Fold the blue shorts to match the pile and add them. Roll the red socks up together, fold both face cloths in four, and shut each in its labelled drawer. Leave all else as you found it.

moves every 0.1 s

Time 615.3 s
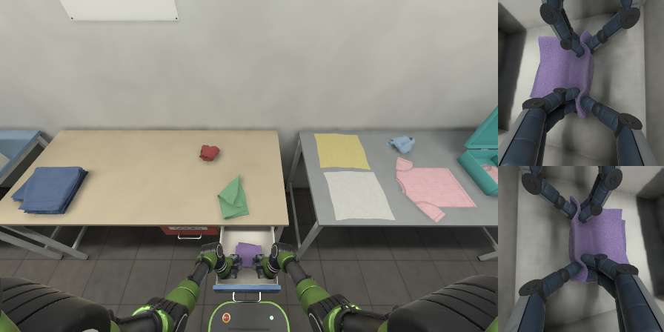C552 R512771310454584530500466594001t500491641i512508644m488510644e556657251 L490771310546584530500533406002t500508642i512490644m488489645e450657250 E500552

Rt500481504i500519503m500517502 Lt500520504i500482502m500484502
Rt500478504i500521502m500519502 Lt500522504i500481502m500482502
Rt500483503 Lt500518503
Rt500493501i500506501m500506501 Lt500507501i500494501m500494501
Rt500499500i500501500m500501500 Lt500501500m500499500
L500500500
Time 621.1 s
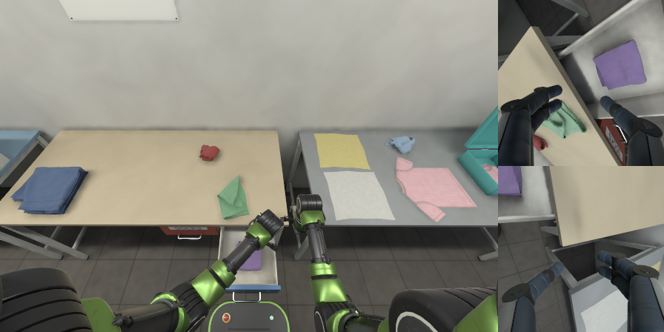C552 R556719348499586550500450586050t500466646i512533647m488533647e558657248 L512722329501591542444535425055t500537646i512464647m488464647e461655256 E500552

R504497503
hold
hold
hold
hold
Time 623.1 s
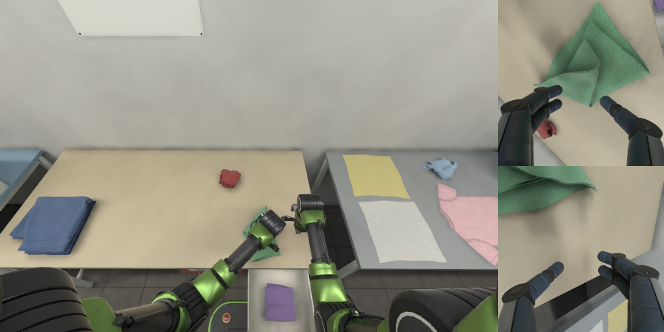C552 R557719347500586551500449586050t500466646i512533647m488533647e559657247 L514722328501591542442535426055t500537646i512464647m488464647e463655255 E500552

hold
hold
hold
hold
hold
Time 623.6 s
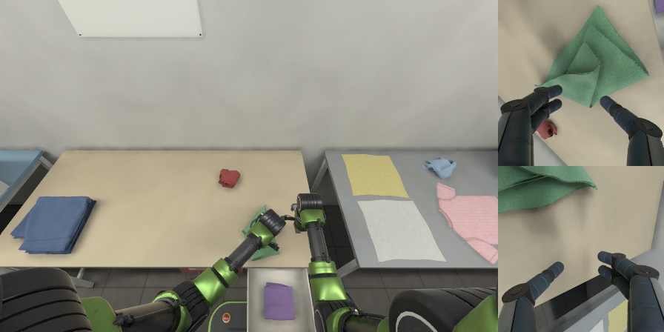C552 R557719349500586551500449586050t500466646i512533647m488533647e558657249 L513722329501591542442535426055t500537646i512464647m488464647e463655257 E500552

hold
hold
hold
hold
hold
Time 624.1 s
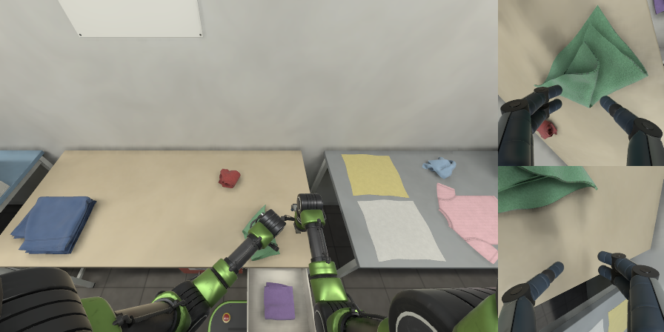C552 R557719349500586551500449586050t500466646i512533647m488533647e558657249 L513722329501591542442535426055t500537646i512464647m488464647e462655257 E500552

L505504499496496496500t500498500i500502500m500502500
L510509497492492491500t500496499i500503499m500503499
L515513496488490487500t500499500i500501500m500501500
L516515496487489486500
L517515497486488486500t500501500
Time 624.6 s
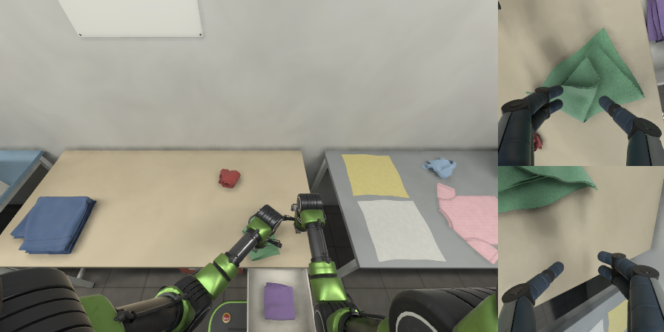C552 R557719349500586551500449586050t500466646i512533647m488533647e558657249 L518726328509595531455532416053t500535645i512466647m488466647e464654261 E500552

L515514497487488486500
L511509498491491490500
L506505498495495494500
hold
hold
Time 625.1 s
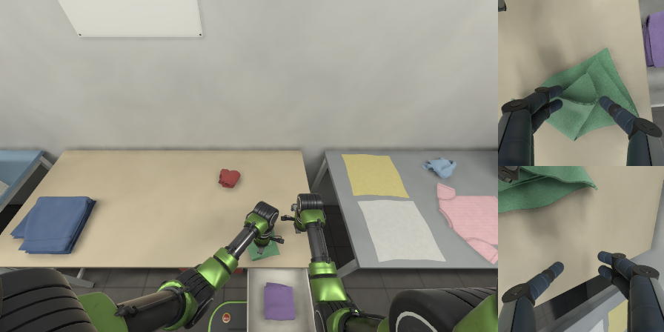C552 R557719349500586551500449586050t500466646i512533647m488533647e558657249 L522730327516596523467527410053t500535645i512466647m488466647e465653264 E500552

hold
hold
L499503498497505501500t500495500i500505500m500505500
L498507497494510503500
L498510496492514504500t500499500i500501500m500501500
L498511495492515505500t500493499i500506499m500506499
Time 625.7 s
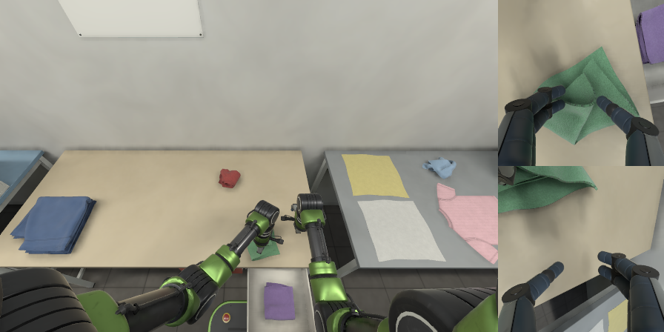C552 R557719349500586551500449586050t500466646i512533647m488533647e558657249 L521732326516597517459522411046t500532645i512469647m488469647e468652267 E500552

L499511496493512504500t500498500i500502500m500502500
L499511497494509504500t500494499i500506499m500505499
L500510499495506504500t500502500i500499500m500499500
L500510499496504504500
L500507499t500503501
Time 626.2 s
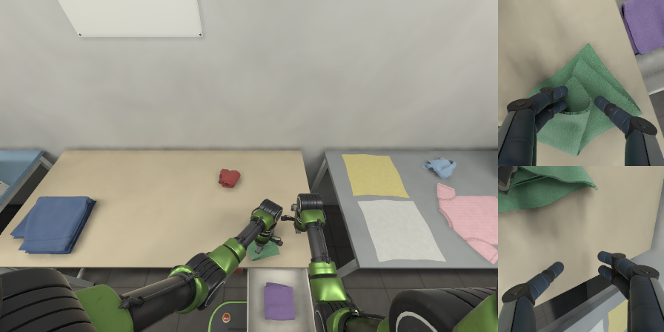C552 R557719349500586551500449586050t500466646i512533647m488533647e558657249 L521736325512599506447512416040t500529645i512472646m488472646e473648274 E500552

Lt500501501
hold
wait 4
L498499499
hold
hold
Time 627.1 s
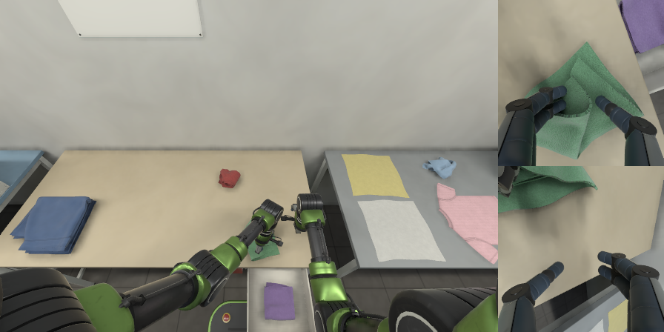C552 R557719349500586551500449586050t500466646i512533647m488533647e558657249 L521737325511599505446510416042t500530646i512471646m488471646e474647275 E500552

hold
hold
L499501499t500499500
L499502499499500500500t500487496i500509498m500509498
Lt500476491i500518495m500518495
Lt500470487i500524492m500524492
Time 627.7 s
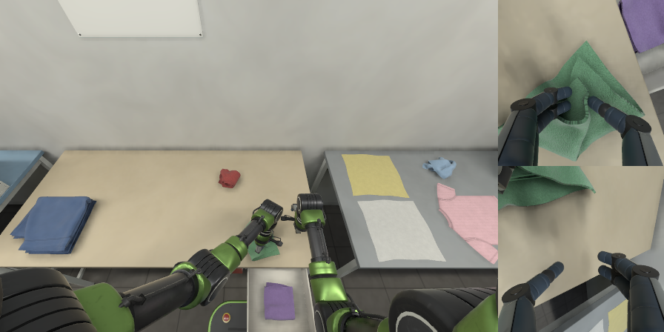C552 R557719349500586551500449586050t500466646i512533647m488533647e558657249 L521738325511599505446510416013t500513640i512483643m488482643e474647275 E500552

Lt500478490i500520494m500520494
Lt500490498i500511498m500511498
L500499499t500495500
Lt500496501i500505500m500507499
Lt500492498i500509498m500511497
hold
Lt500486493i500514494m500516493
Lt500485492i500515493m500517492
Lt500484491i500516492m500518492
Lt500483491
hold
Lm500519491
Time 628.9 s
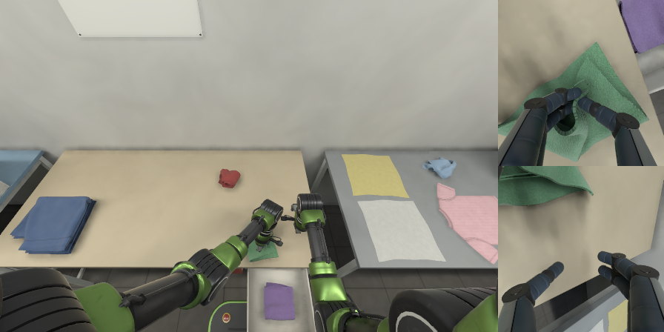C552 R557719349500586551500449586050t500466646i512533647m488533647e558657249 L521738325511599504446509416000t500504640i512492644m488490645e474647275 E500552

Li500516492
Lt500483490
hold
hold
hold
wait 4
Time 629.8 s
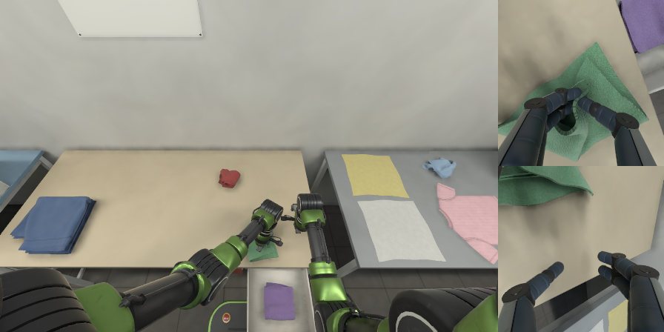C552 R557719349500586551500449586050t500466646i512533647m488533647e558657249 L521738325511599504446509416000t500504640i512492644m488490645e474647275 E500552

hold
hold
hold
hold
hold
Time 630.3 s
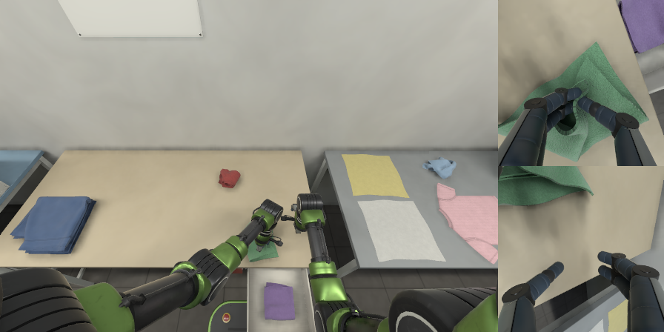C552 R557719349500586551500449586050t500466646i512533647m488533647e558657249 L521738325511599504446509416000t500504640i512492644m488490645e474647275 E500552

hold
L499499499501501500500
L498495500503502500500
L496491501506504500500
L495488501508505500500
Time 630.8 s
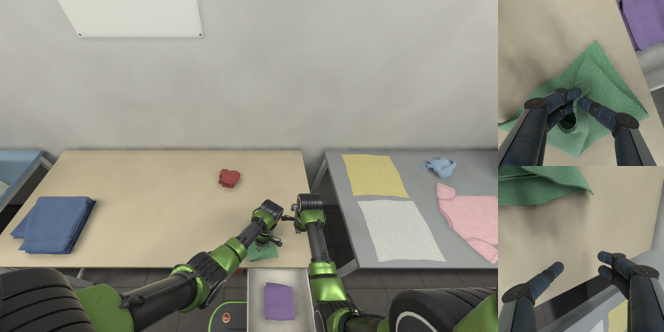C552 R557719349500586551500449586050t500466646i512533647m488533647e558657249 L520736326511599508444513418000t500504640i512492644m488490645e473648273 E500552

L494487501509506499500
L494486502510506499500
L493486502510507500500
L491485504510510503500
L488483507510513505500
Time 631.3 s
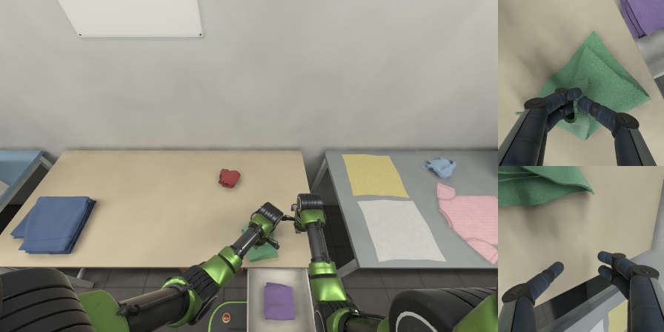C552 R557719349500586551500449586050t500466646i512533647m488533647e558657249 L518731327511597520436522427000t500504640i512492644m488490645e468652266 E500552

L487482509510515507500
L486483509510516508500
L485483509510517508500
L485483509510517508500
L484483510510517509500
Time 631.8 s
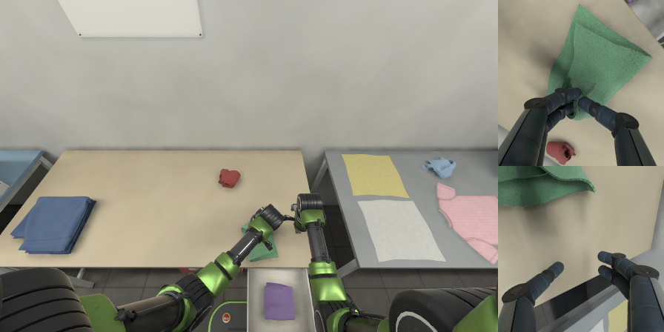C552 R557719349500586551500449586050t500466646i512533647m488533647e558657249 L513725331508595529420524445000t500503640i512492644m488490645e465654261 E500552

L485482510510517509500
L484482510510517509500
L484483510509517509500i500517492
L481486512507518509500
L479490513505519510500m500519491
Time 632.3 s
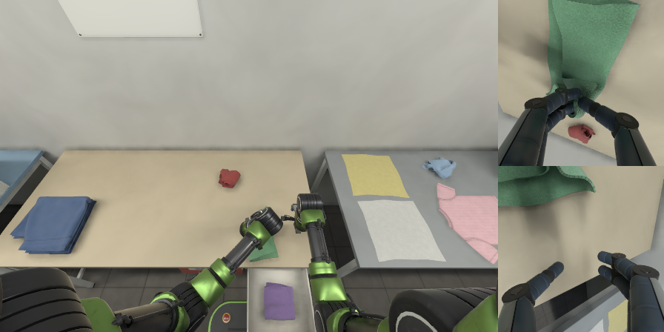C552 R557719349500586551500449586050t500466646i512533647m488533647e558657249 L506717337505592540406518471000t500503640i512493644m488490645e461655257 E500552

L476493515503520511500
L475495516502520511500
L474495516502520511500t500483490
L475494516502520511500
L475494516502520511500
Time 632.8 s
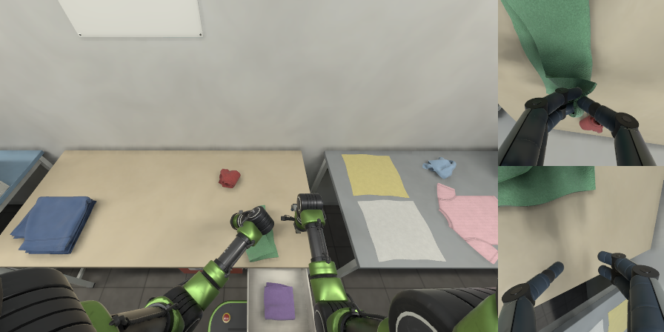C552 R557719349500586551500449586050t500466646i512533647m488533647e558657249 L496715343503591541400504499000t500503640i512493644m488491645e458656254 E500552

L475495516502520511500m500519490
L475495516502520511500
L475495516502519511500
L475500514502518510500
L475505513501516509500
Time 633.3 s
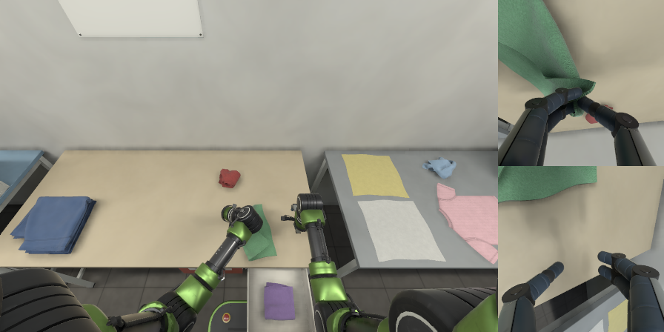C552 R557719349500586551500449586050t500466646i512533647m488533647e558657249 L487714350501591542403491523000t500503640i512493644m488491645e454656252 E500552

L476509511501515508500
L476510511501514507500
L476511510501514507500
L477511511501514507500
L477511511500514507500
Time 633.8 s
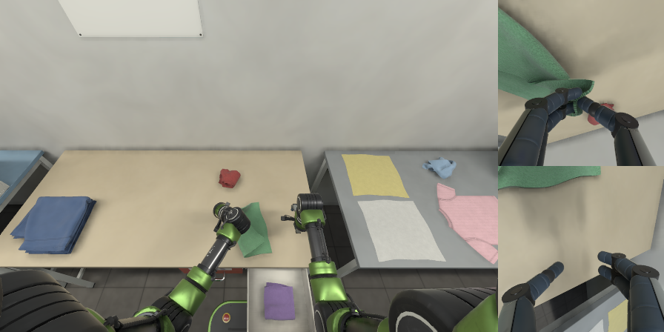C552 R557719349500586551500449586050t500466646i512533647m488533647e558657249 L477719355500591542412480543000t500503640i512493644m488491645e452657249 E500552

L477510510500513506500
L483507506500510505500
L490504503
hold
hold
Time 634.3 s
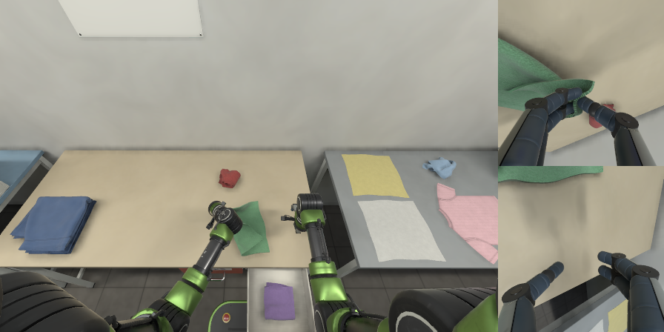C552 R557719349500586551500449586050t500466646i512533647m488533647e558657249 L472721357500591542418476552000t500503640i512493644m488491645e451657248 E500552

L500499499501500500500
hold
hold
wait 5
R498500500500501501500t500501500i500499500m500499500
R490501505498505503500t500503500i500498500m500498500 L500500500500500499500
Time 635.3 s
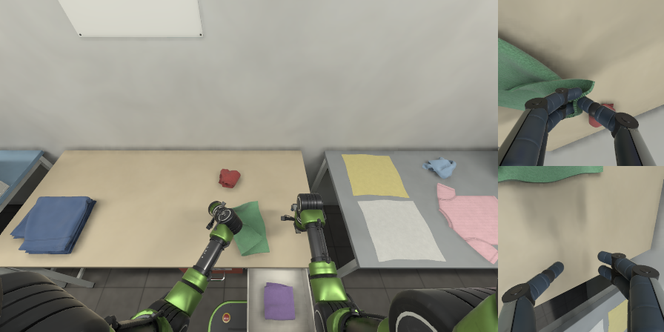C552 R557719349500586551501449586049t500466646i512533647m488533647e558657249 L472721357500590543418476552000t500503640i512493644m488491645e450657248 E500552

R481502511497510507500t500513497i500490498m500491498
R473503516496514509500t500503500i500498500m500498500 L501501501
R470504518495516511500t500513497i500490498m500490498 L501501501499500499500
R469504519495517511500t500497501i500501501m500500501 L501501501499500498500
R469504518495517511500m500501501
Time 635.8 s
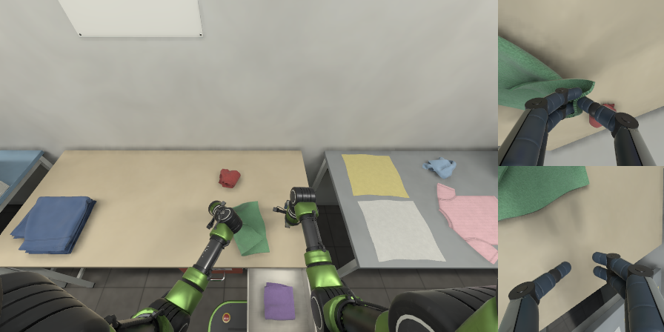C552 R547720355499589546522455587030t500477644i512524645m488524645e557656258 L472722358502591542418477552000t500503640i512493644m488491645e451657248 E500552

R469504518495517512500 L500500500500500498500
R469503518495517512500 L500500500500500498500
R469503519495517512500 L500501500
R469504519495517512500 L501501500499500498500
R469504519495517512500 L501501501
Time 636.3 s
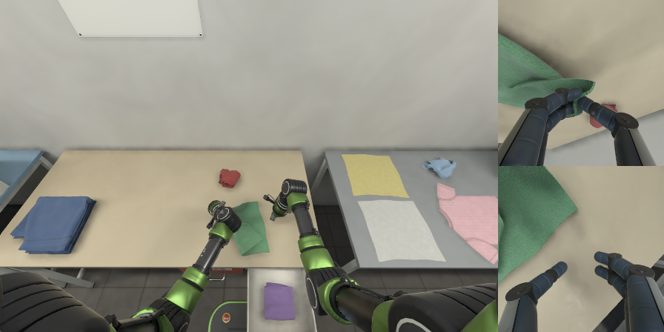C552 R536722361495591541546465582039t500471645i512528647m488528647e555653269 L472722358504591542417479552000t500503640i512493644m488491645e451657248 E500552

R469505518495517511500 L501501501499500498500
R469508516497518511500 L501502501499500498500
R469513514499519510500 L502502502499500497500
R470516512500521509500 L502503503499500496500
R470517512501521509500 L502504503499500496500
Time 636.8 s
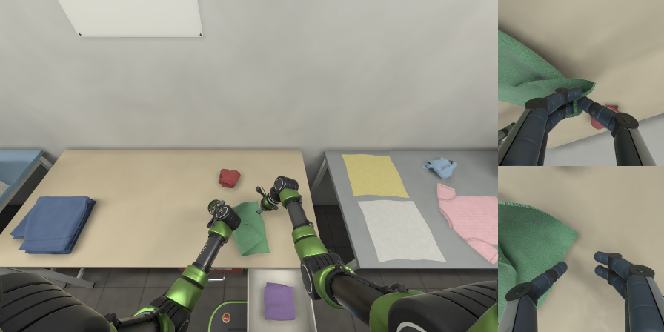C552 R524726368492592538569478569039t500471645i512528647m488528647e553651276 L473723359506591540417483553000t500503640i512493644m488491645e451657249 E500552

R470517512501521509500 L502504503499500496500
R469518512502521509500 L502504503499501496500
R469518512502522509500 L503504503499501496500
R471517511502521508500 L502504503498500496500
R479512507501515506500
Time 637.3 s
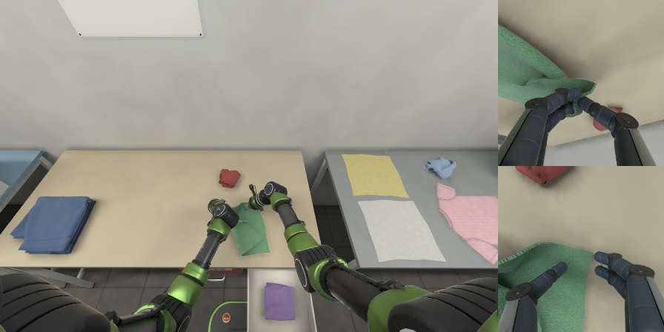C552 R510734374493591542590487542039t500471645i512528647m488528647e549648280 L474725361512592538416489553000t500503640i512493644m488491645e452657251 E500552

L501501501
hold
hold
hold
hold
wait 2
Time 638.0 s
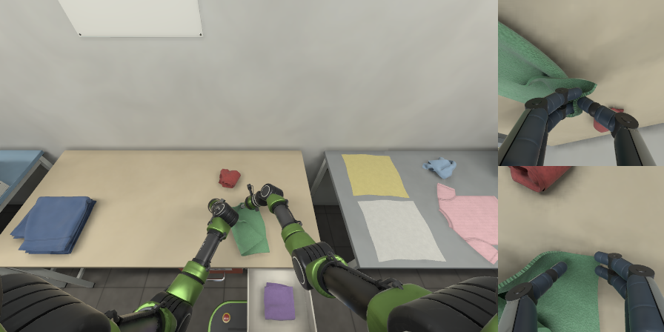C552 R507736375494590543593490536039t500471645i512528647m488528647e548648282 L474726361513592538416491553000t500503640i512493644m488491645e452657252 E500552

R499503499
R498507499
R497510499
R497510500
R498507500
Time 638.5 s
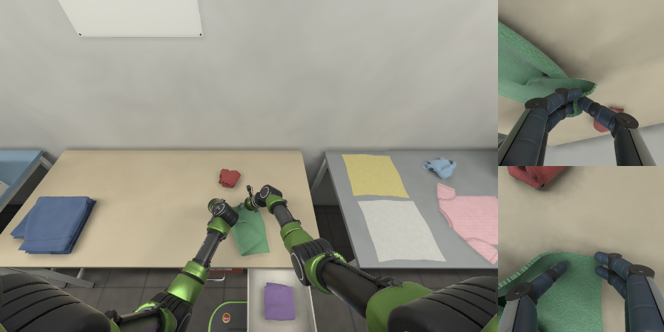C552 R506739376494590543593490536039t500471645i512528647m488528647e547647284 L474726361513592538416490553000t500503640i512493644m488491645e452657252 E500552

hold
hold
R501502498
hold
hold
Rt500498501
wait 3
Rt500498501
hold
Rt500502501i500496500m500496500
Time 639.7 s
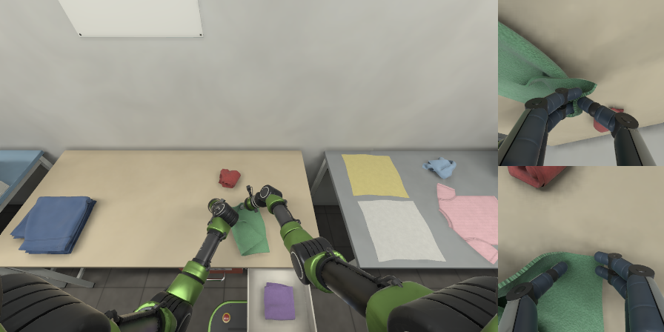C552 R506739376493590543593490536039t500472645i512528647m488528647e547646285 L474726361513592538416490553000t500503640i512493644m488491645e452657252 E500552

Rt500510497i500492498m500492498
Rt500521492i500483495m500483495
Rt500526489i500480493m500480493
R500501499t500520492i500483495m500483495
Rt500510497m500489498
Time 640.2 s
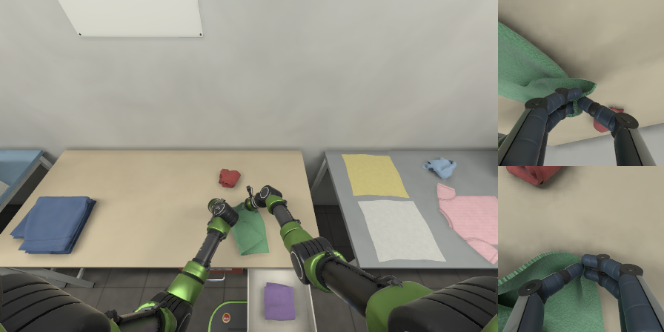C552 R506740375494590543593490536000t500496637i512507641m488510641e547646284 L474726361513592538416491553000t500503640i512493644m488491645e452657252 E500552

R500500499t500501502i500498501m500495500
Rt500497504i500502503m500498501
R500501499t500496504i500504503m500500501
Rt500495504i500504503m500501502
Rt500495503
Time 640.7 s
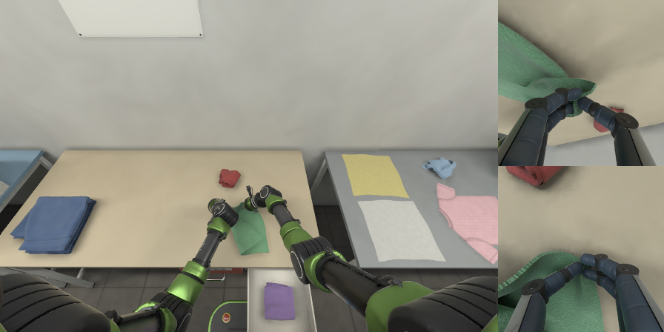C552 R506739376494590543593490536000t500494641i512508644m488509643e547646285 L474725361513592538416490553000t500503640i512493644m488491645e452657252 E500552

R500502499t500495502i500503501m500503502
R500502499t500495503i500502502m500503503
Rt500501500i500499500m500502501
R500501499t500509496i500492497m500496499
Rt500515492i500487494m500491497
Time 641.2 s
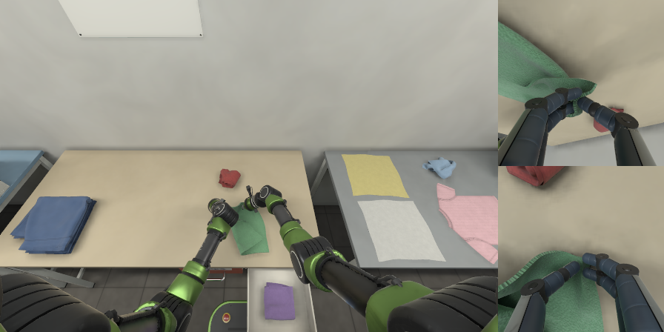C552 R506739376494590543593489536000t500492643i512509645m488509643e546646285 L474726361513592538416490553000t500503640i512493644m488491645e452657252 E500552

Rt500514493i500488495m500490497
Rt500517490i500486493m500485494
Rt500517490m500484493
Ri500487494m500484493
hold
Rt500515491i500487493m500484492
Rm500483492
Ri500487493
hold
R500499499
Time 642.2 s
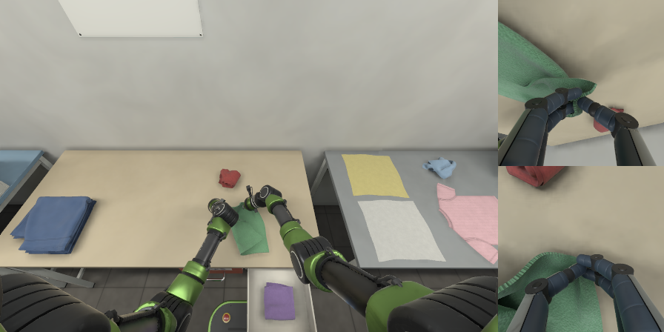C552 R506739376494590543593489536000t500499639i512502643m488507644e546646285 L474726361513592538416490553000t500503640i512493644m488491645e452657252 E500552

R500495499
R500492498499501500500m500484492
R498492497495506500500t500505497i500496498m500493497
R496493495491511500500t500485504i500515503m500511501
R495496494487515499500t500471506i500524504m500521503
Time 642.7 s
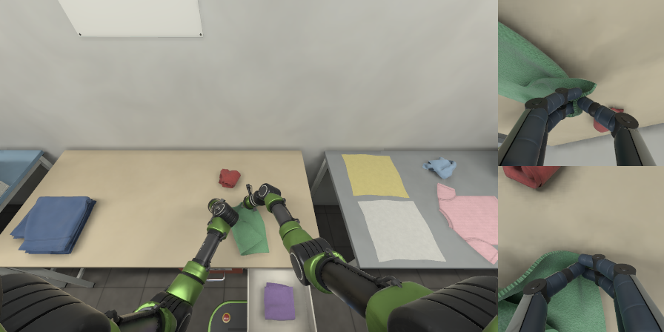C552 R506737375497593538595491530000t500492641i512509644m488510644e546646284 L474725361513592538416491553000t500503640i512493644m488491645e452657252 E500552

R494497494485517499500m500524503
R494497494485518499500t500481503i500518502
R494497494485517499500
R496498495489512499500t500497500
R498498497494507500500t500499500
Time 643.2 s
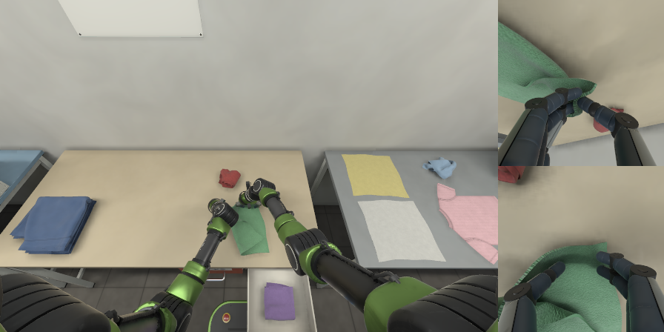C552 R504737373504598519599494510045t500468646i512531647m488531647e543643289 L474726361513592538416491553000t500503640i512493644m488491645e452657252 E500552

hold
hold
hold
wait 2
R501502501
R502506502
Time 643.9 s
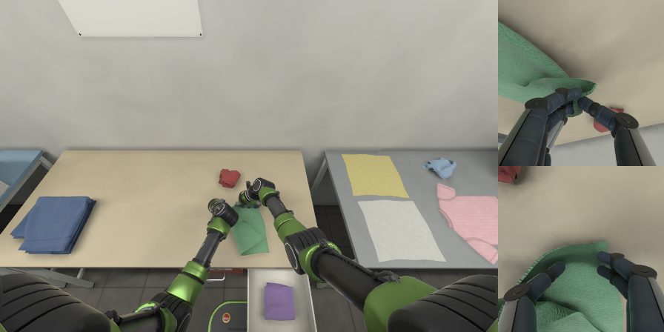C552 R504737373504598518599494509046t500468646i512531647m488531647e543642290 L474726361513592538416491553000t500503640i512493644m488491645e452657252 E500552

R503508504500499499500
R504509504
hold
hold
hold
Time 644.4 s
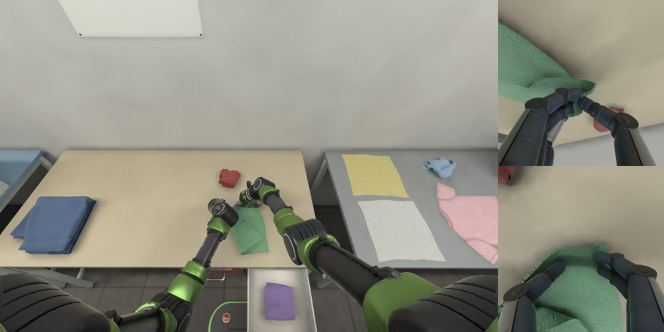C552 R504739375504598518599494510046t500468645i512531647m488531647e542639295 L474726361513592538416490553000t500503640i512493644m488491645e452657252 E500552

hold
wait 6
R501501498t500499500
Rt500504499i500496499m500497499
R501502498500500498500t500516496i500487497m500488497
Rt500526491i500479494m500480495
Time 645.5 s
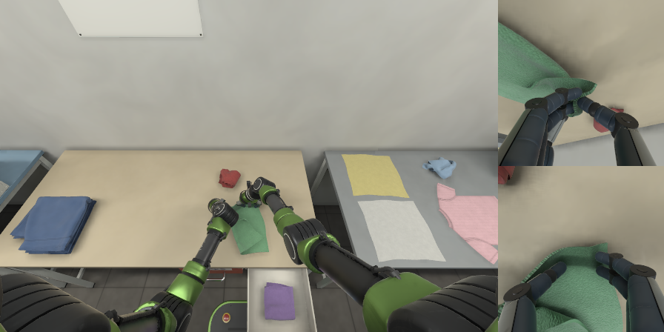C552 R505739375504598518599494510037t500473644i512527646m488527646e542639295 L474726361513592538416491553000t500503640i512493644m488491645e452657252 E500552

R501501498500501498500t500528488i500477492m500477493
R500500498500501498500t500521491i500481494m500481494
R500500498500501497500t500512497i500488497m500487497
R500501499t500509498i500490498m500488497
R501501499500500498500t500510497i500490497m500486496
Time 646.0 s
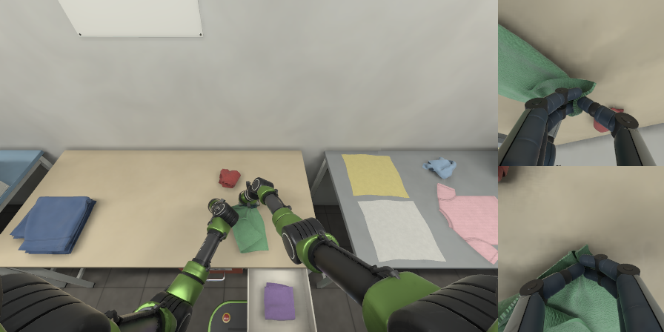C552 R504740374508598518599491509000t500496637i512506641m488510643e541639295 L474726361513592538416490553000t500503640i512493644m488491645e452657252 E500552

R501501499500500498500t500512495i500488496m500485494
R501502498500500498500t500513494i500488495m500484493
R501502498501501498500t500514493i500487494m500484493
R501502498501501498500
Rt500514493
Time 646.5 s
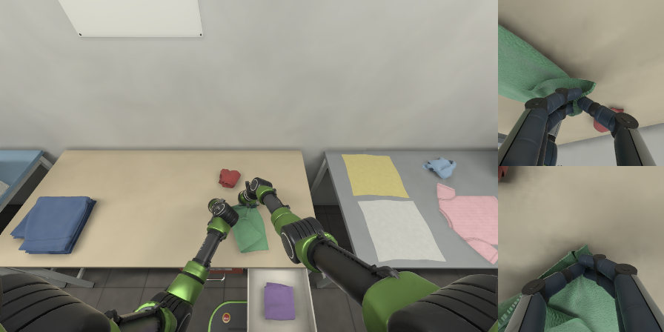C552 R504740375510598519599488508000t500497639i512505643m488509644e540638296 L474726361513592538416490553000t500503640i512493644m488491645e452657252 E500552

R501502498500500498500i500487494m500483493
hold
Rt500515492i500486493m500483492
Rm500483491
Ri500486493
Rm500482491
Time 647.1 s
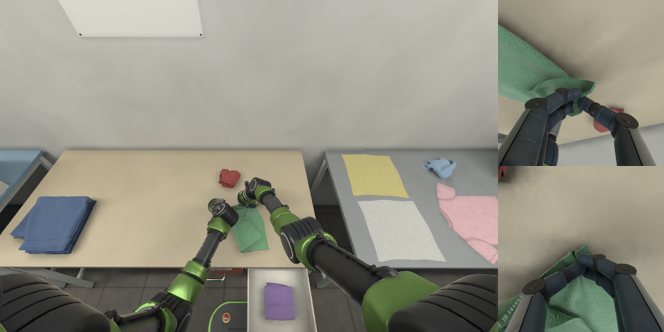C552 R504739375512598519599487508000t500497639i512505643m488508644e540638296 L474726361513592538416490553000t500503640i512493644m488491645e452657252 E500552

R501498499501500501500
R502497498502499503500t500516492i500485493
R503495497504498505500
R503492496505498506500t500516491
R503489496506498506500t500517490i500484492m500484492
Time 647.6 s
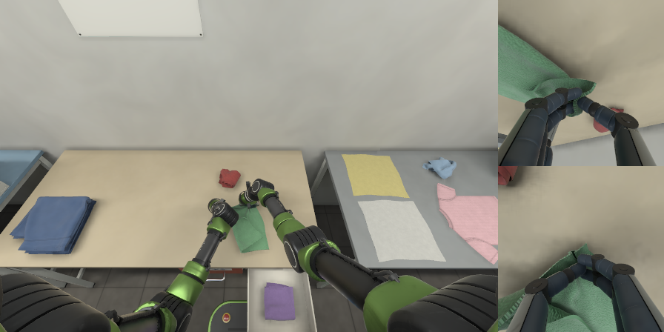C552 R505738374507597522599491509000t500500638i512503643m488503642e542642291 L474726361513592538416491553000t500503640i512493644m488491645e452657252 E500552

R504486495507499505500m500485493
R505484495508499503500t500514492i500486493
R505483494508499502500
R505483494508499502500t500490507i500504504m500504504
Rt500492507i500502504m500502504
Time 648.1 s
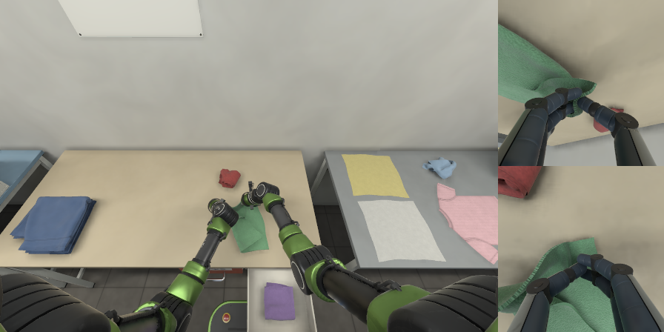C552 R506732373502595532599494510000t500498641i512504645m488504645e547649279 L474725361513592538416491553000t500503640i512493644m488491645e452657252 E500552

R502493497504500501500t500494505
Rt500500501i500497499m500497499
Rt500514492i500487493m500487493
Rt500523486i500480489m500480489
Rt500515491i500486493m500486493
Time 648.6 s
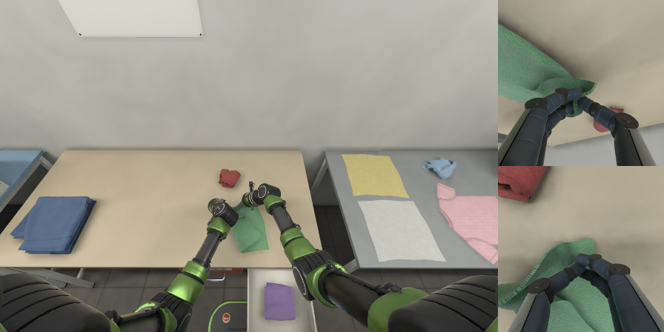C552 R507731372502594535599495510000t500499642i512501645m488501645e548650276 L474726361513592538416491553000t500503640i512493644m488491645e452657252 E500552

R502498497500499500500t500510494i500490495m500491495 L500497500
R506493491500495498500t500498499i500503499m500503499 L501492503501501500500
R511487484501490497500t500480502i500518501m500518501 L501486507502502500500
R515484479501487495500t500473503i500524502m500524502 L501482510502503501500
R516482478501486495500t500475503i500525502m500525502 L501480511502503501500
